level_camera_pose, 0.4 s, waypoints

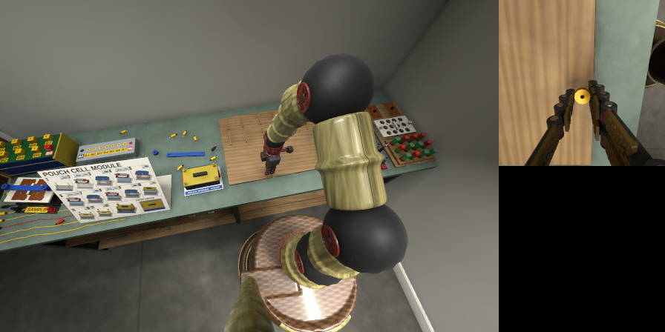R 98 871 421, 0 100 0, 23 0 -97, 22. Camera 943, 0 89 45, 100 0 0
R525718355500600500523500403022

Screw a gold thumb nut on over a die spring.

R505705358500600500568500427017
